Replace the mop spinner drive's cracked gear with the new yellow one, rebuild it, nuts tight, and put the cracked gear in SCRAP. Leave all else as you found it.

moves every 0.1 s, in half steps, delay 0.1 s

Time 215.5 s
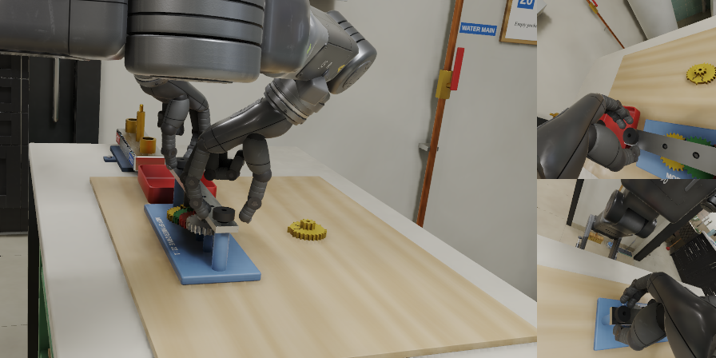C516 R495565438499600501400499500035t515522624i523572625m506572625r490540566l479539560e488506373 L476565491501600500460500408035t515478624i524428625m507428625r490460566l479461560e428489531

R500498500497424497500e496490554 L496500499500424500500e529490453
R500498500497456497500 L499498497500456500500
hold
L498498499
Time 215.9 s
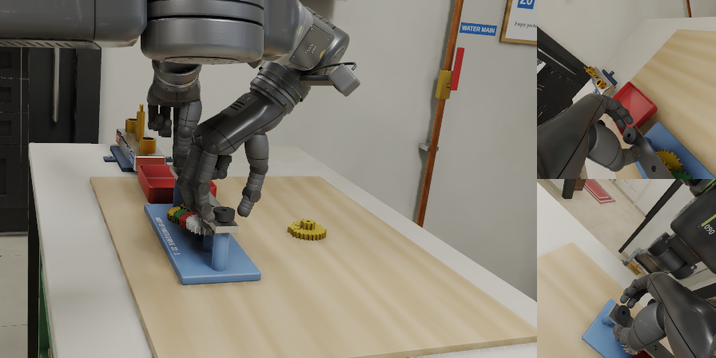C516 R495565438500600500414500449035t515522624i523572625m506572625r490540566l479539560e488504384 L476565490501600500513500401035t515478624i524428625m507428625r490460566l479461560e434488522

hold
R498498499
hold
Rt500503500i500497500m500496500 Lt500497500i500504500m500504500
R497498497500502500500t500504500i500496500m500495500 L498498499500502500500t500496500i500505500m500505500
Rm500495500 Lt500496500i500505500m500505500
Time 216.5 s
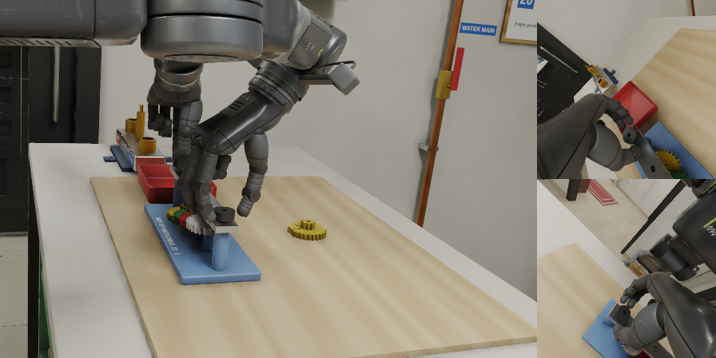C516 R495565438501600500414501448032t515523624i523570625m506570625r490540566l479539560e488504385 L476565490500600500513500401032t515477624i524430625m507430625r490460566l479461560e434489522

R498498499500504500500t500504500i500496500m500495500 L498498499500504500500t500496500i500505500m500505500
R498498499500504500500i500496500m500495500 Lt500497500i500505500m500505500
R498498499500504500500t500503500i500496500m500495500 L497498501500504500500t500497500i500505500m500505500
R498498499500510500500t500503500i500496500m500500499 L498498499500512500500t500496500i499500500m500500499
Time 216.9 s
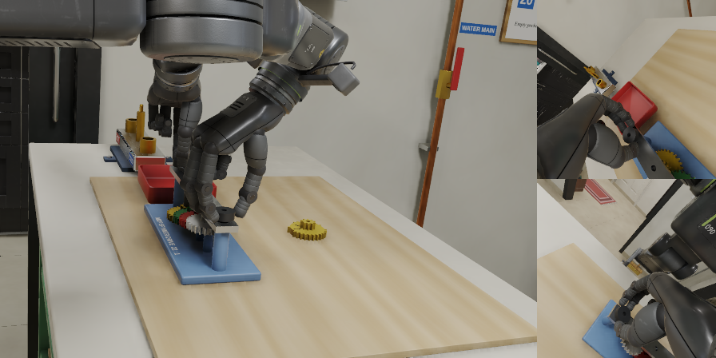C516 R495565438501600500413500451023t515528624i523565625m506565626r490540566l479539560e488504384 L476565490500600500511500401022t515473624i524435626m507435626r490460566l479461560e434488522

R500498500500534500500t501500500i500501500m500498499 L498498499500536500500t500498499i499502499m500502499
R500498500502560501500t501508498i500497499m500494498r500500499l500500498e502504462 L498500499500564500500t501491498i499506498m499506498r500500498l500499498
R498498499502582501500t501514496i499494498m500491497r500500497l501500497 L498498499500584500500t501484495i499511497m499510497r500500497l501500497
R498498499500592500500t502515496i499492498m499490497e498502426 L496498499500596500500t501480494i499511497m499510496l501500497e456480547
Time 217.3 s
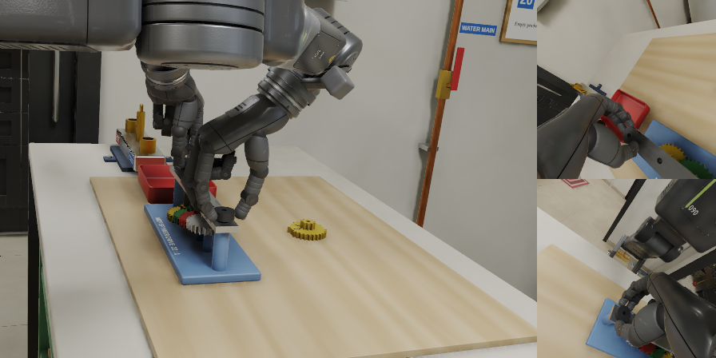C516 R495565438500600500402500479020t515529624i524565625m506564626r490540565l479539559e488505380 L476565490500600500478500402020t516471624i524437625m506437625r490460565l478461559e432487525

R499498497500598500500t502516495i499492498m499490496r500500497l501500497 L496498499500602500500t501480493i498511497m500510496r500500497l501499497
R499498497501602498500t503518494i499491497m499489496r500500497e489494406 L496498500500608500500r500500497l501499497e431490568
R498498499503604499500l500500497 L496498500500608500500
R498496499502604501500i498491497r500500497e477486408 L496498500500606500500t500481494r500500497l500500498e420504568
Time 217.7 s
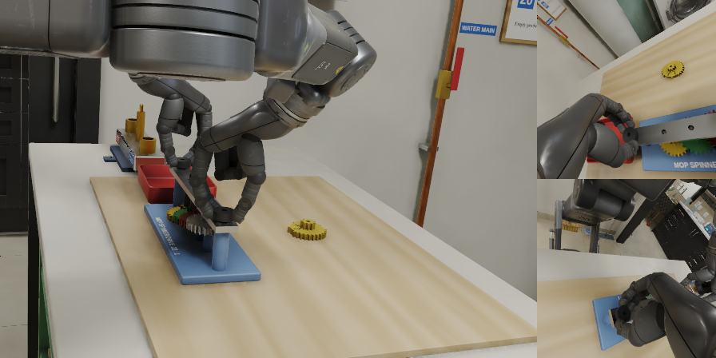C516 R495565438501600499412501547018t515530624i524564625m506563625r490540562l479539556e487505364 L476565490500600500418500443017t516470624i524437625m506437625r490460561l479460555e421484536

R499496497502600501500t502518494m500490496l500501498 L496498500498602499500
R496498499500594500500r500501497l500501498e473470432 L497498501497596501500r500499497l500500498e434502543
R496498499501588498500 L497500501499588502500
R496496499501578498500 L497500501500580500500e470482510
